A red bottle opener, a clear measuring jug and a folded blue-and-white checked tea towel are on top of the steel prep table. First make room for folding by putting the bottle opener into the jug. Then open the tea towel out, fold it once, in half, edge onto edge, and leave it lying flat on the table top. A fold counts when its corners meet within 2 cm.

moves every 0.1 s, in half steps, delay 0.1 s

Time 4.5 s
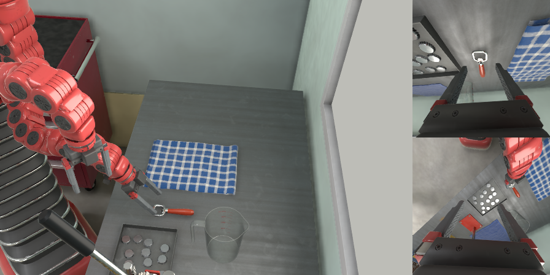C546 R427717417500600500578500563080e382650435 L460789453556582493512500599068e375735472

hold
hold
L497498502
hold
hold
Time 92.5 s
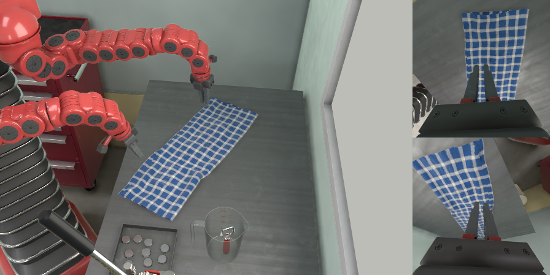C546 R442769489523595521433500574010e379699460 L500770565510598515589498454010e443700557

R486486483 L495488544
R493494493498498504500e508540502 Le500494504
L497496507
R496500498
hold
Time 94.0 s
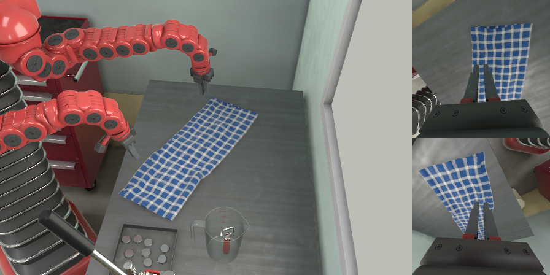C546 R441768486519596519433499574010e379704459 L500769570510598518589500454010e443698559

hold
R498482501500500500540 L497482499500500500540
R498466501500500500540 L497466499500500500540
R498456501500500500540 L497454499499500498540
R496456500500500500540 L496456500500500500540
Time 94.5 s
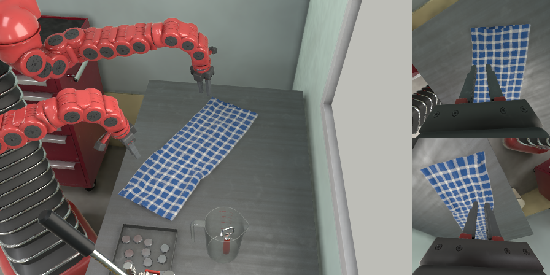C546 R441764486520596519433499574030e380702460 L500765570510598518589500454036e443696559

R494470502500500500540 L496468500500500500540
R496484500500500500536 L496482500500500500529
L497494499
hold
hold
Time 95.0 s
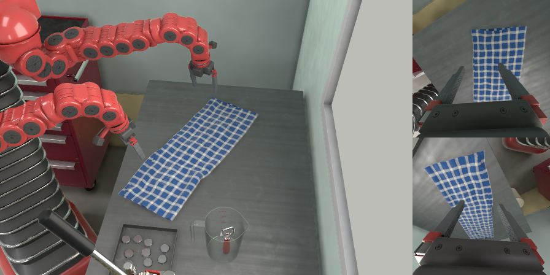C546 R441761487519596519432499574080e380700460 L500761570510598518589500454080e443695559

hold
hold
hold
hold
hold
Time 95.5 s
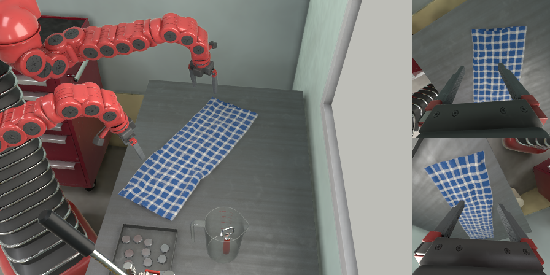C546 R441761487519596519433499574080e380700460 L500761570510598518589500454080e443695559

hold
hold
hold
hold
hold
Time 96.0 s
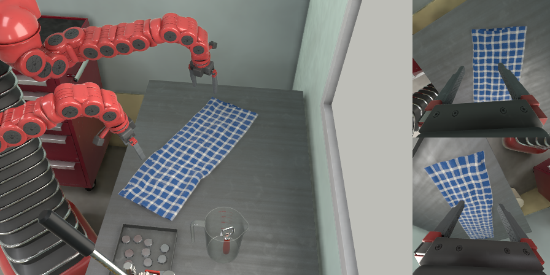C546 R441761487519596519433499574080e380700460 L500761570510598518589500454080e443695559

hold
hold
hold
hold
hold
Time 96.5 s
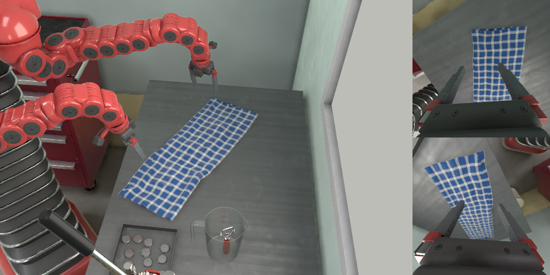C546 R441761487519596519433499574080e380700460 L500761570510598518589500454080e443695559

done
